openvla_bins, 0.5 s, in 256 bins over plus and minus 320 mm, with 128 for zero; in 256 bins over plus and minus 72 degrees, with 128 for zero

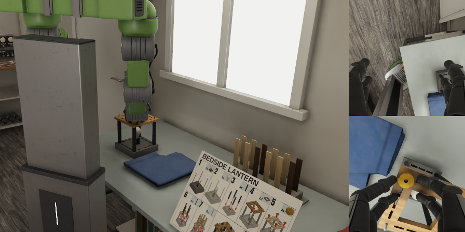R -197 20 1749, -4 94 34, -92 -17 37, 34, tips 19 -25 147, 18 25 147, -18 25 146, -18 -25 147. L -591 -170 1829, -3 94 34, 87 -14 47, 126, tips 18 74 147, 18 -74 147, -18 -74 147, -18 74 147. Base. Camera 826, 4 -94 -34

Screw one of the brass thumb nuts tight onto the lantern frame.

128 128 128 129 124 126 56 128 129 128 128 126 128 128 127 128 128 130 128 128 128 128 128 128 128 255 128 128 128 128 128 128 128 128 128 128 128 128 128 128 128
